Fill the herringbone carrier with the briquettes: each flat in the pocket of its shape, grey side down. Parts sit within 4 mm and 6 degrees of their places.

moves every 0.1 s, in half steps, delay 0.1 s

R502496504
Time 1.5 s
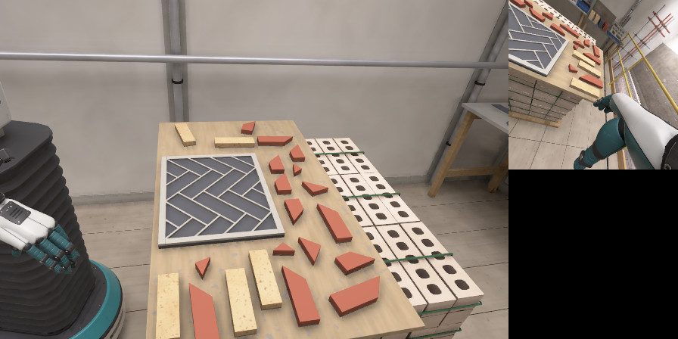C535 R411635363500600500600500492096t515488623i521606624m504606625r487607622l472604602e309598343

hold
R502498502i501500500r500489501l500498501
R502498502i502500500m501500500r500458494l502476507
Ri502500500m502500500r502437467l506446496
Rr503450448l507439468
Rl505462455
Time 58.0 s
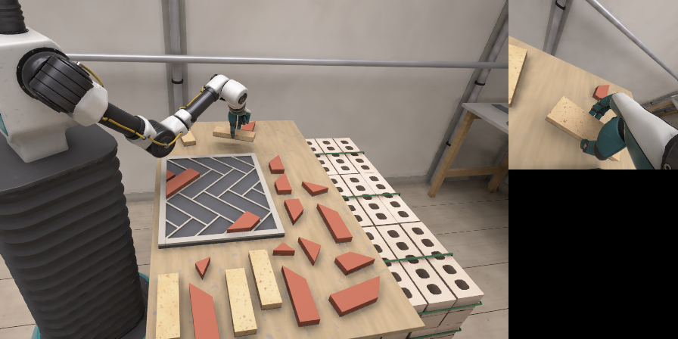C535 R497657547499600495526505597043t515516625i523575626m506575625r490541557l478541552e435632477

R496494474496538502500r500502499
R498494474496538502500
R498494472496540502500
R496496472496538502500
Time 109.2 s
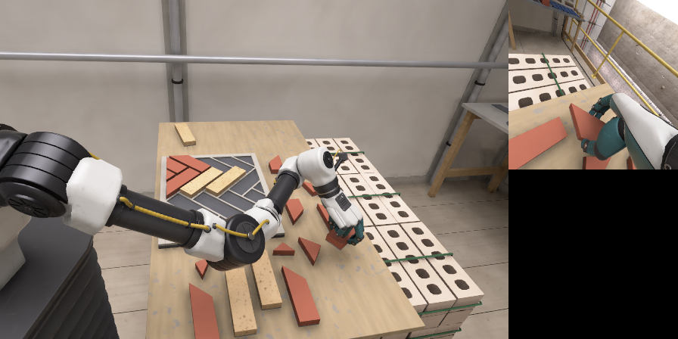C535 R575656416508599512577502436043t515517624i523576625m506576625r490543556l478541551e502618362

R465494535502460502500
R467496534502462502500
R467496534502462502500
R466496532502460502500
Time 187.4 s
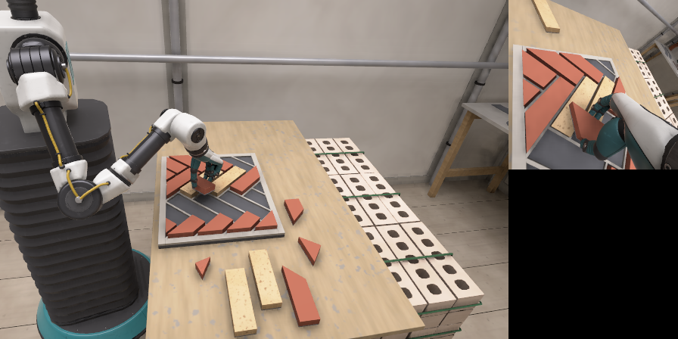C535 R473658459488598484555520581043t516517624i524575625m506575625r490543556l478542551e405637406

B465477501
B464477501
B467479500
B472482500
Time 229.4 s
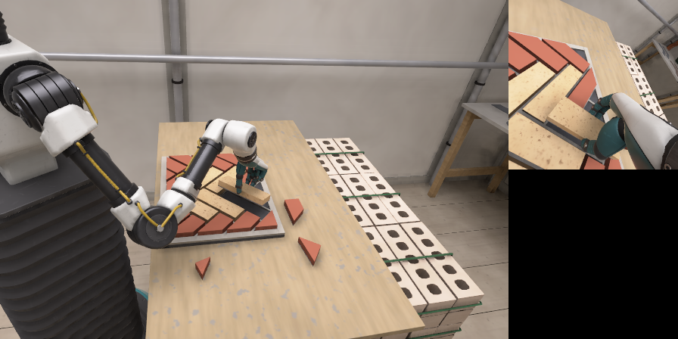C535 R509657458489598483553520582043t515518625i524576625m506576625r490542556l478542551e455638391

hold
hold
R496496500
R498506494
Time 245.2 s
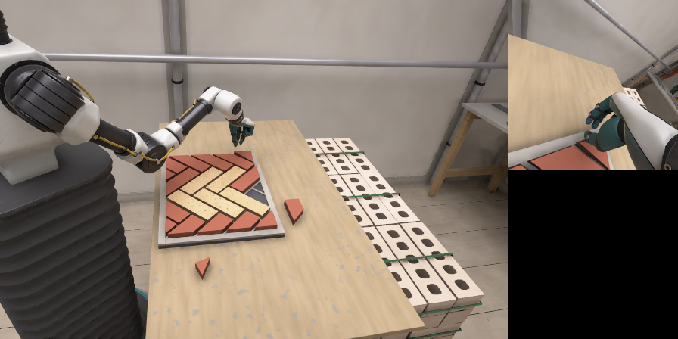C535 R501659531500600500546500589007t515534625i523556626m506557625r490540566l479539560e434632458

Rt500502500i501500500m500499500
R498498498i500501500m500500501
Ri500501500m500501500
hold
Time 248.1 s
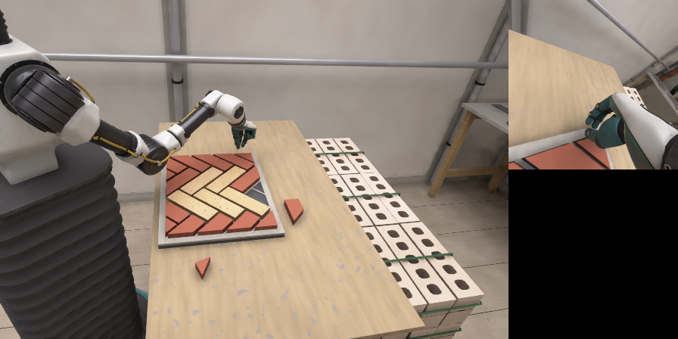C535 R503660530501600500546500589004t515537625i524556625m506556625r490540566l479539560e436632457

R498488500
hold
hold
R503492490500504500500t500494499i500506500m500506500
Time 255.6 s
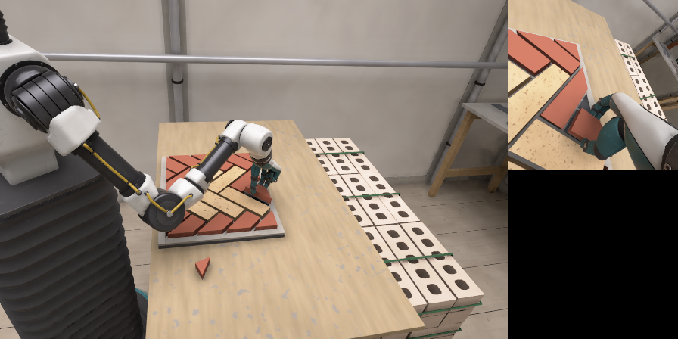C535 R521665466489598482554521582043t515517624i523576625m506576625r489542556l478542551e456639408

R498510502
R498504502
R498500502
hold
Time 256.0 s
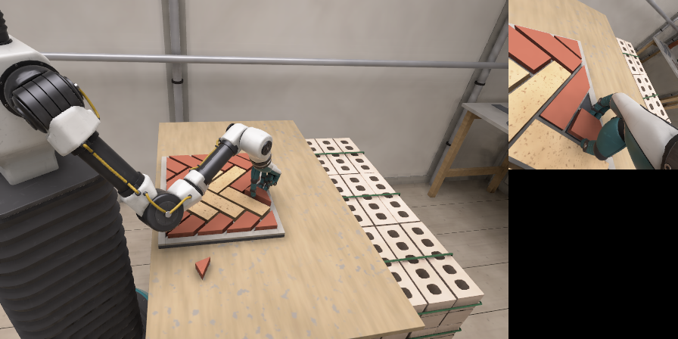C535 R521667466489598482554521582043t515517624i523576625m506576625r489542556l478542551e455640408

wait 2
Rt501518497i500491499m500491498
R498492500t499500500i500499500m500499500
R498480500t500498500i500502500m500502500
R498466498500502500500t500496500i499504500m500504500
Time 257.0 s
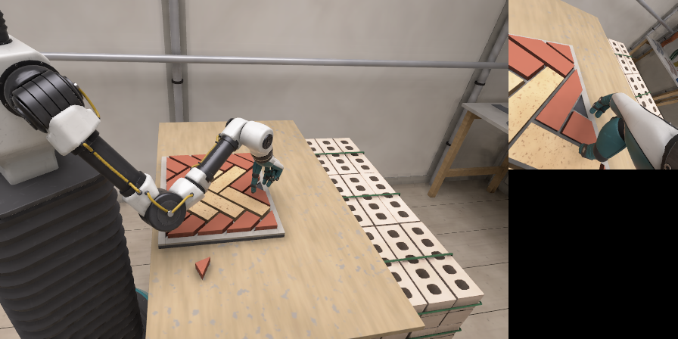C535 R523659465491599487561516577064t515507625i523586626m506586626r490540558l478540553e458638403

R526496478515532489500t500501500r500500503l501500506
R526502480513530487500r500500502
R519506485509522489500r500500502
R513504491507516492500r500500502
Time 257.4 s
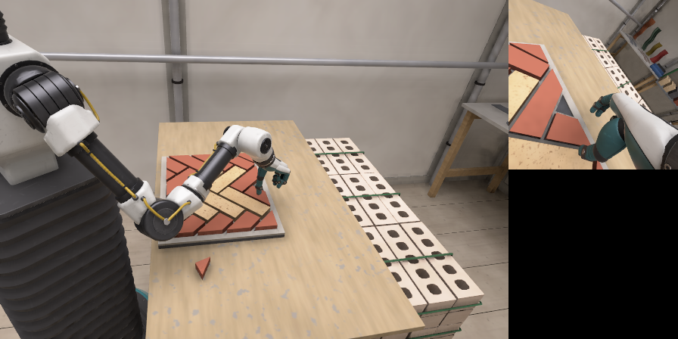C535 R530659461497600498578503563064t515507625i523586626m506586626r490540563l479539559e456638396

R506502494r500500502
Rr500500502
hold
hold
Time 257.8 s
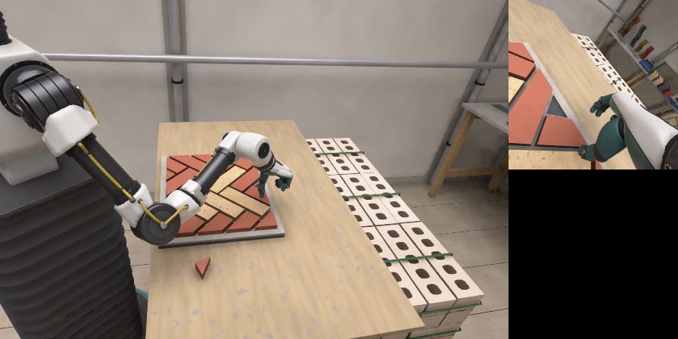C535 R531660460499600500581500559064t515507625i523586626m506586626r490540566l479539559e456638395

hold
hold
R498498502
hold
R498498502
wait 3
B501503494
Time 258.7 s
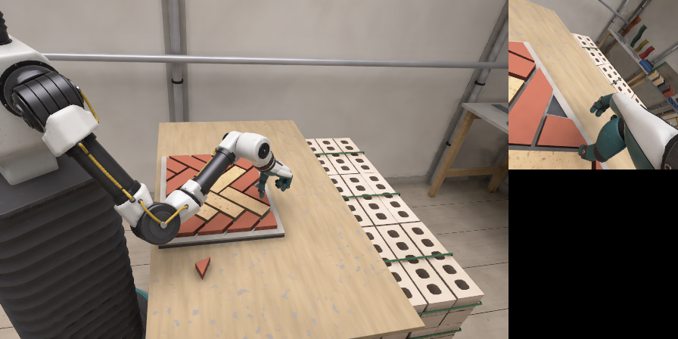C535 R531660460499600500581500559064t515507625i523586626m506586626r490540566l479539559e456638395

B502508485
B503513474
B504519463
B506524453
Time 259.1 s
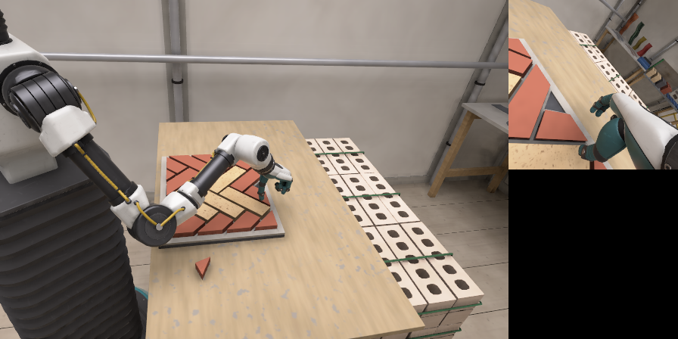C535 R530661455499600500584500555064t515507625i523586626m506586626r490540566l479539559e449639394

B508529444
B509532437
B510535430
B511537425
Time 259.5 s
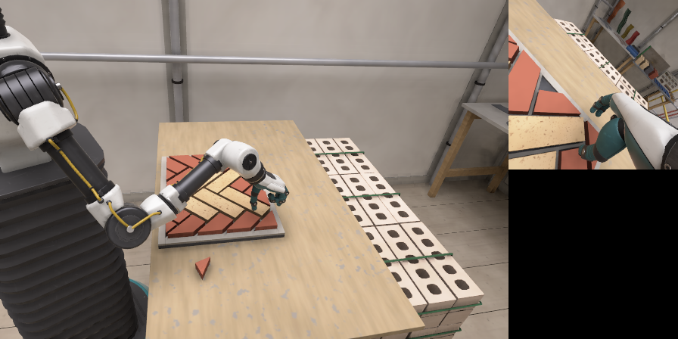C535 R524660439500600500592500540064t515507625i523586626m506586626r490540566l479539559e434639392

B511540421
B511541419
B512542418
R498496504498502500500 B512540420
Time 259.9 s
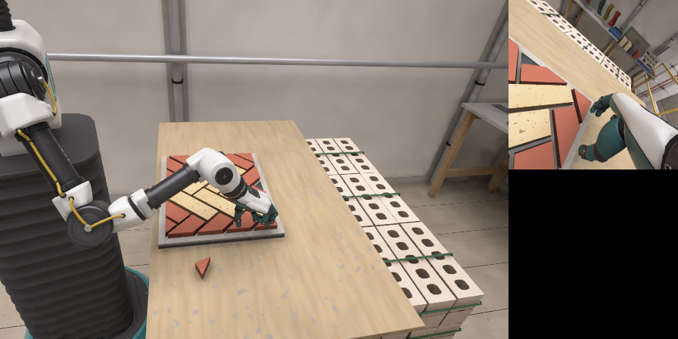C535 R512660418500600500599500517064t515507625i523586626m506586626r490540566l479539559e413638394

B512539422
R502498502500500500500 B511537426
B509534432
B508530440
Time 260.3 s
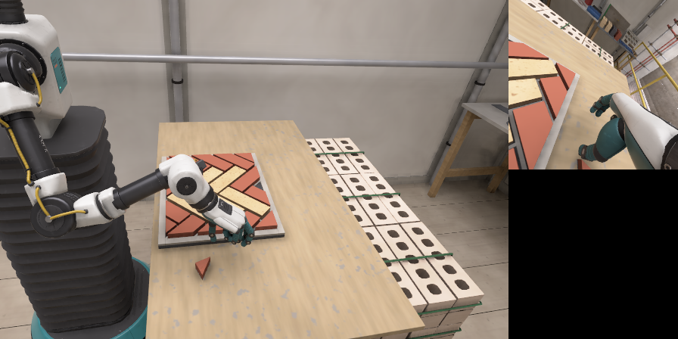C535 R496660402500600500600500494064t515507625i523586626m506586626r490540566l479539559e395639400

B507526448
R500498500 B506522457
B504517467
B502511478
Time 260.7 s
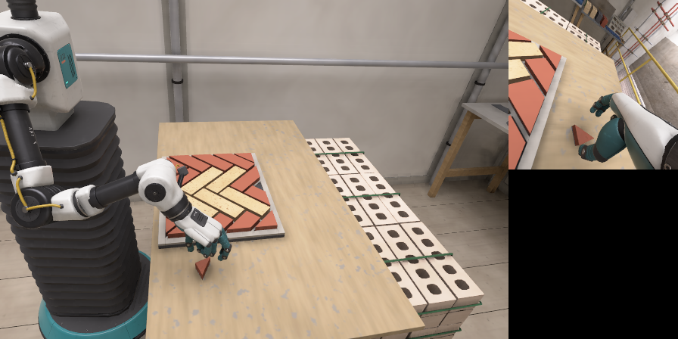C535 R485660393500600500598500480064t515507625i523586626m506586626r490540566l479539559e385638405

B501505489
hold
hold
hold
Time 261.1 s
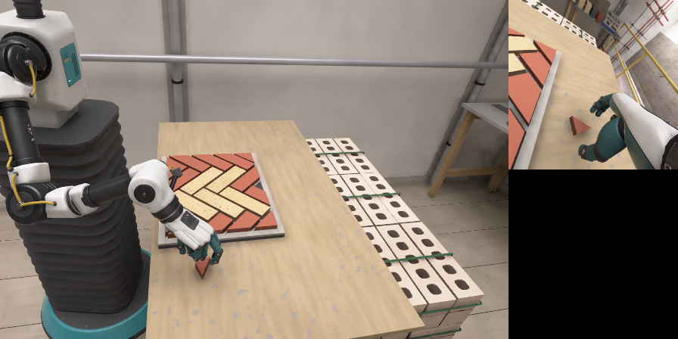C535 R482660391500600500597500477064t515507625i523586626m506586626r490540566l479539559e383638406

hold
R501502510t500501500i500499500m500497500
R503510512t500504500i500496500m500495500
R505516512498498500500
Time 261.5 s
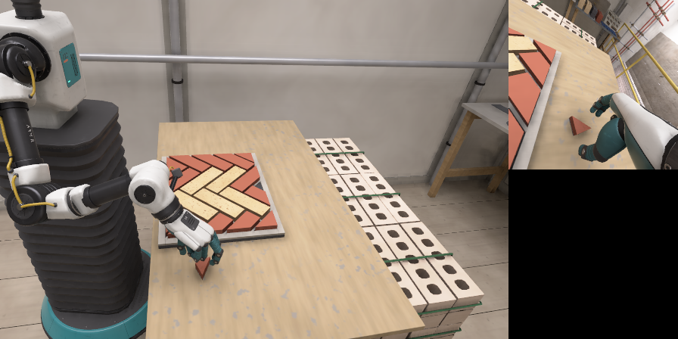C535 R482661391500600500597500477063t515507625i523586626m506586626r490540566l479539559e384639407

R505516510t500504500i500497500
R503510508t500505500i500498500m500496499
R500502504t500501500m500500499
Rm500501500
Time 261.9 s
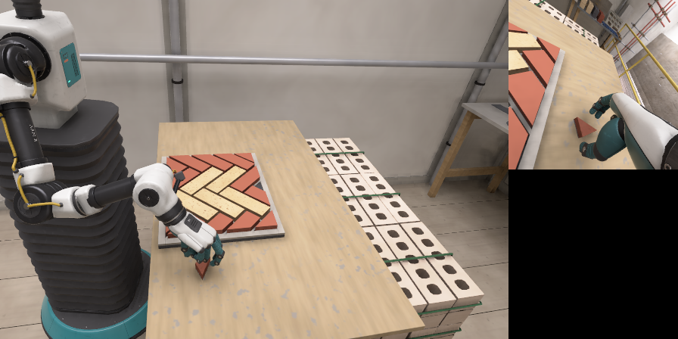C535 R484664393500600500598500478052t515513625i523582626m506580625r490540566l479539559e385641410

hold
R498498502t500504500i500495500m500495501
R498506500m500495500
R498516498502500498500t500505500i500495500m500495500
R498522500t500504500i500495500m500494500
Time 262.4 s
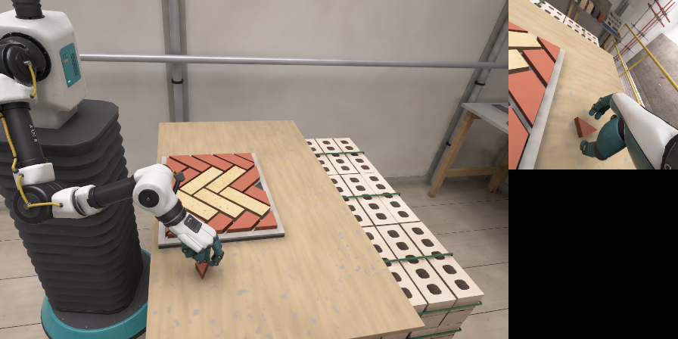C535 R483666393500600500598500478046t515516625i523577626m506577626r490540566l479539559e384641410

R498522500t500504500i500494500
R498516502t500504500i500494500m500494500
R498510504t500505500i500494500m500494500
Rt500505500i500494500m500494500
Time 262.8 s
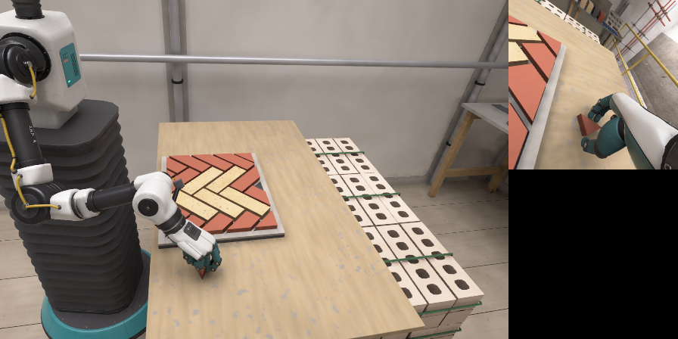C535 R483670393500600501598500478035t515520625i523570626m506570626r490540566l479539559e383642411

R500500502t500505500i500494500m500494500
Rt500502500i500494500m500494500
Rt500505499i500498499m500498499
Rt500510498i500497499m500497498r500500497l500500498
hold
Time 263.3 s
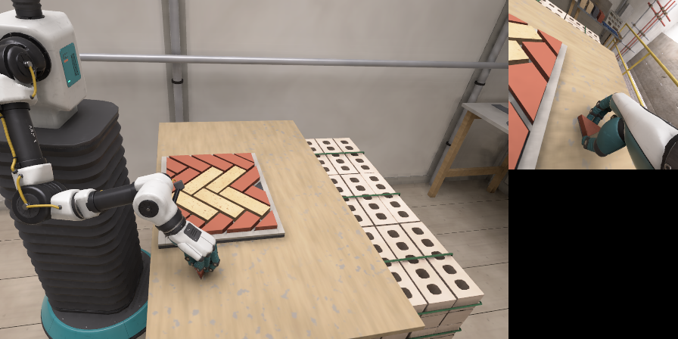C535 R483671393501600501598500478028t515523625i524565626m506565626r490540566l479539559e383642411

Rt501511498i500495499m500495499r500500497l501500497
Rr500500497
R498494502m500495498l501501498
R498482502r500500497l500500498
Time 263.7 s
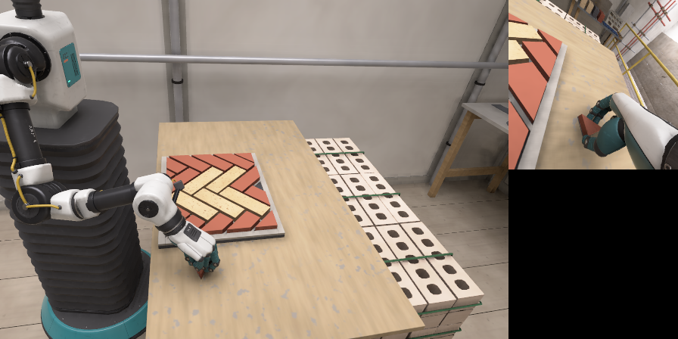C535 R483671393501600501598500478027t515524625i524565626m506565626r490540561l479540556e382642411

R500468504
R503450508500498500500r500501497l500500498
R507440519500496502500
R519442544500494504500
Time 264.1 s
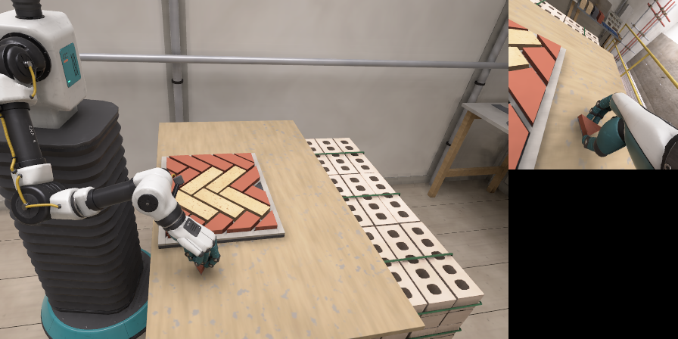C535 R483664393500600501598500479027t515524625i524565626m506565626r490540558l479540554e385640410

R533454571502490506500r500501499l500501498
R543472592501488508500
R547486598501486508500
R546496602501486508500r499501499
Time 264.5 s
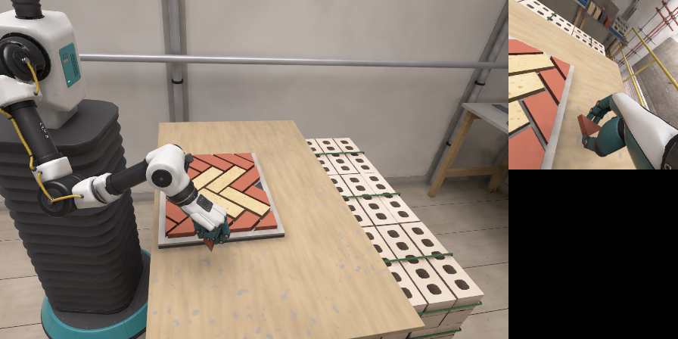C535 R491656409496600501599505486027t515524625i524565626m506565625r490541557l478541552e400641427

R545496600499486508500
R543496599499486508500
R543496599500486506500
R544496602502486506500
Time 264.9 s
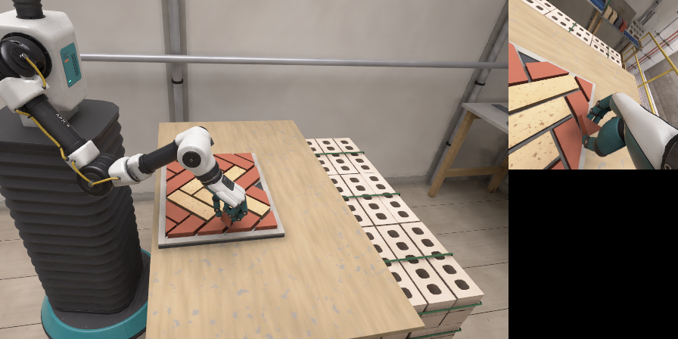C535 R500656429489599501599511496027t515524625i524565626m506565625r490542557l478541551e412637446

R544496602501486508500
R545496600499486508500
R545498600500486506500
R546498602500486506500
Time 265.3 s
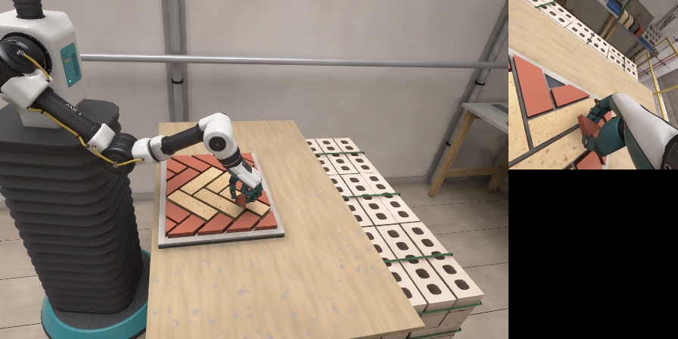C535 R510656450483599500598517507027t515524625i524565626m506565625r490542557l478541551e421628460

R543500599500486506500
R541502595500486506500
R536506583500488506500
R529508566500492504500
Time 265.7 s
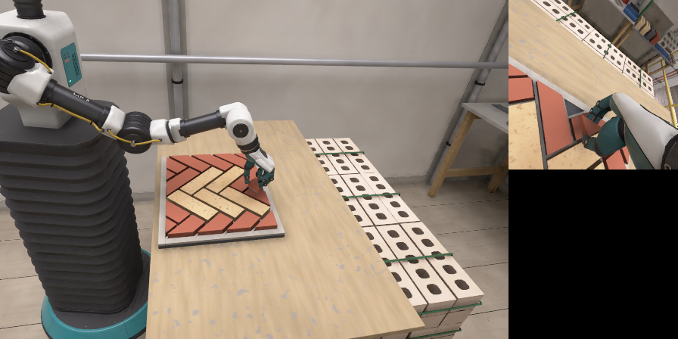C535 R519658471478598497596522517027t515524625i524565626m506565626r490542557l478541551e429614469

R519506546500494502500
R508502525t502510498i499495499
hold
hold
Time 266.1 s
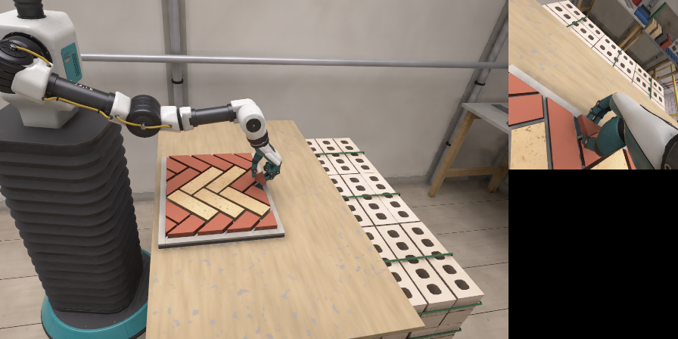C535 R523659479476597496595524520027t516524625i524565626m506565625r490542557l478541551e432608471

hold
hold
hold
R496496500
hold
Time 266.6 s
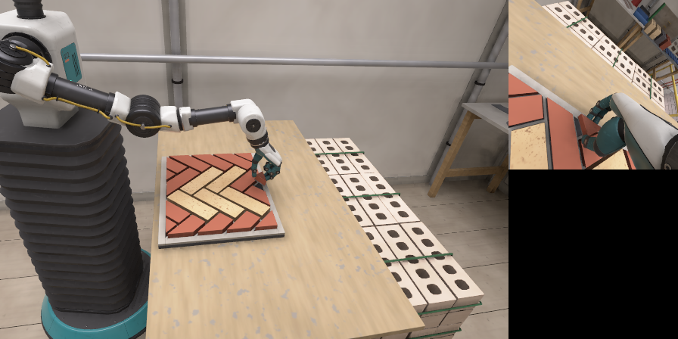C535 R523659479477597497595524520027t516524625i524565626m506565625r490542557l478541551e432609471

hold
hold
R498506502
R498514502502500500500
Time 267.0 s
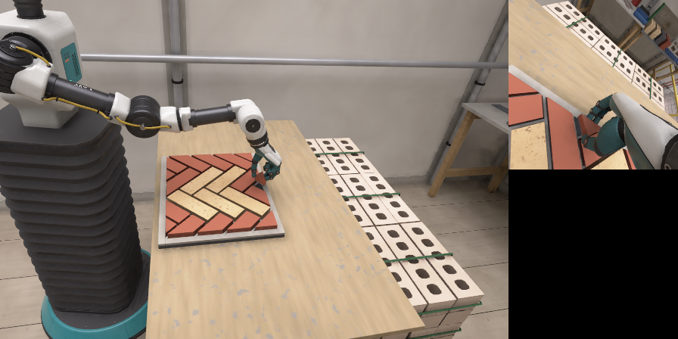C535 R523659478477597497595524520027t516524625i524565626m506565625r490542557l478541551e432609471

R498518502
R500520500502498500500
R498518502
R498514502
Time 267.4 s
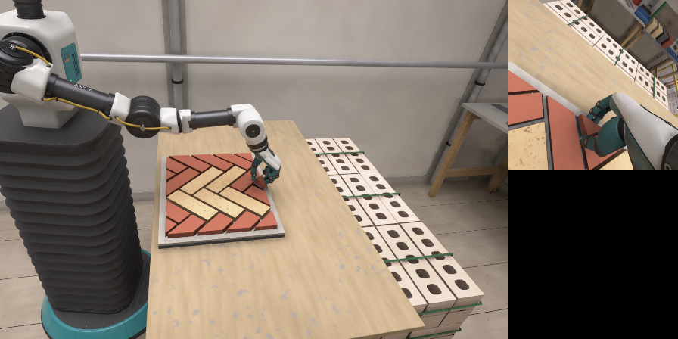C535 R523664478476597498595524521027t516524625i524565626m506565625r490542557l478541551e432609470

R498510504
R498506502
R498500502
hold
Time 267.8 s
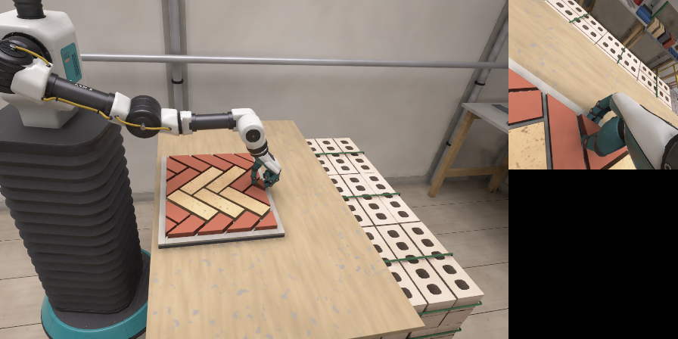C535 R523667478476597498595524521027t516524625i524565626m506565625r490542557l478541551e433608470

hold
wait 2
Rt500505499i499497499m500498500
R498492502t501500500i500499500m500499500
R498482502t500498500i500502500m500502500
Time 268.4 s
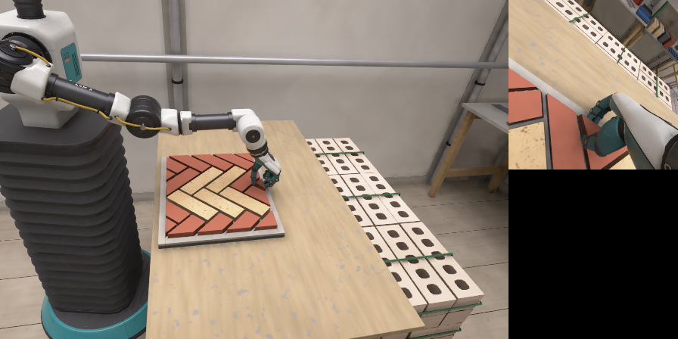C535 R523667478476597498595524521028t516523625i524566626m506566626r490542557l478541551e433608470

R496470502t500496500i500504500m500504500
R484458497t499491499i500513499m500512499r500499502l500500502
R471450488t499480499i500523499m500521499r500499504l500499504
R457440481t499480500i500524500m500523500l500499503
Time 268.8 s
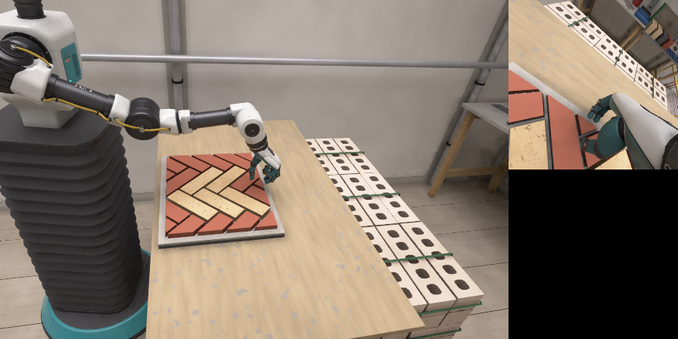C535 R520659477477597498595523521051t516513624i524579626m507578625r490541559l478541553e430613470

R450432474i500515500m500516500r500499506l501498503
R440428469t500495500l501499503
R434430465r500499504l501499503
R430440465r500500502
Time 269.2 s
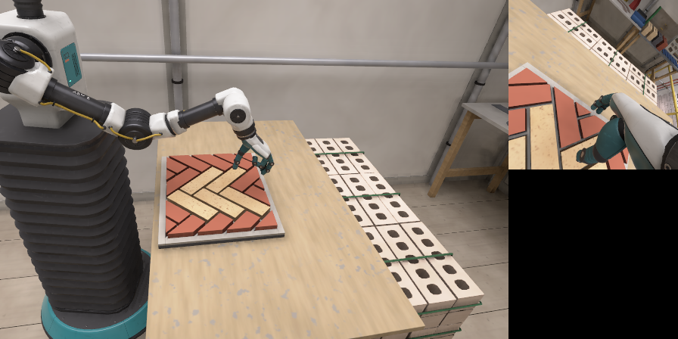C535 R509645470477597498595523521080t515499625i524594626m507594625r490540564l479539558e424621471

R434456465l500500502
R444472472r500500501
R459486481
R479494490
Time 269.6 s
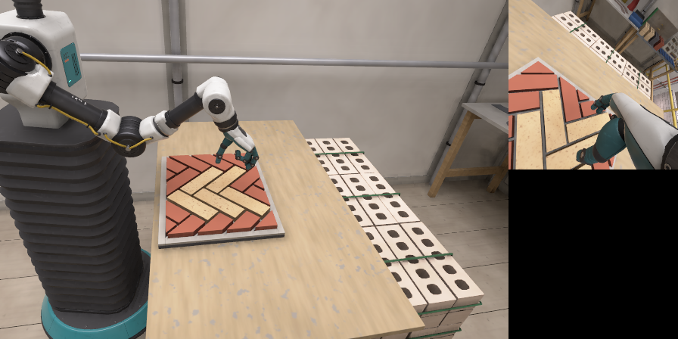C535 R498639465477597498595523521080t515499624i524594626m507594625r490540566l478539559e421626470

R492496497
R498496502
hold
hold
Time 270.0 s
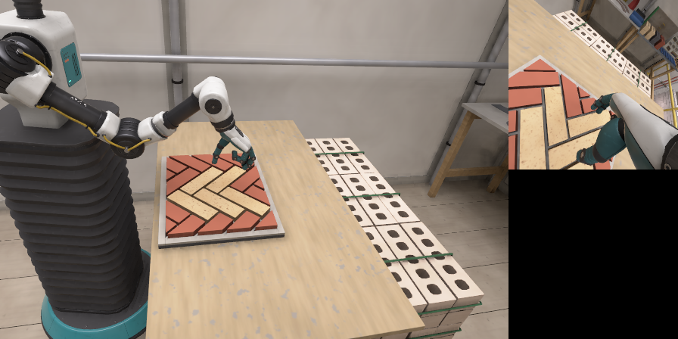C535 R497639464476597498595524521080t515499624i524594626m507594625r490540566l478539559e420627470

hold
hold
hold
hold
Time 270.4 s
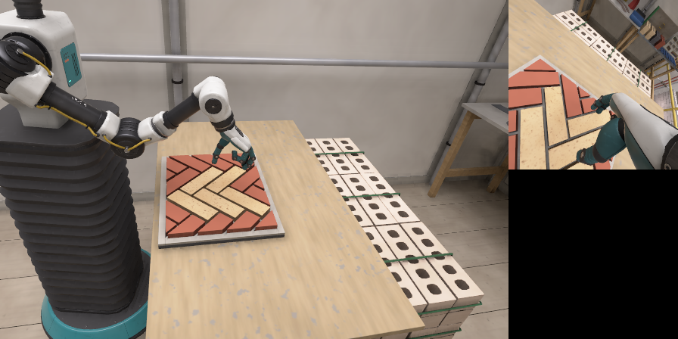C535 R497639464476597498595524521080t515499624i524594626m507594625r490540566l478539559e420627470

hold
hold
hold
hold
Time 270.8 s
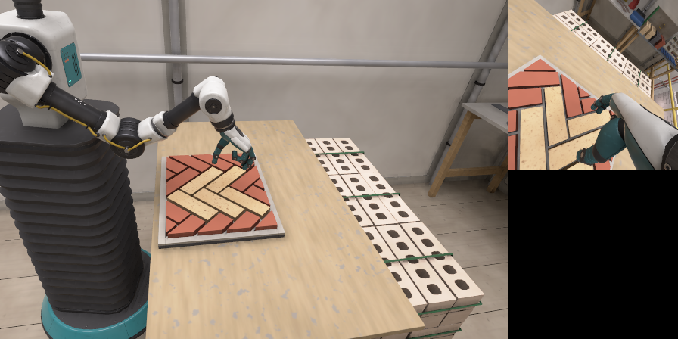C535 R497639464476597498595524521080t515499624i524594626m507594625r490540566l478539559e420627470

done
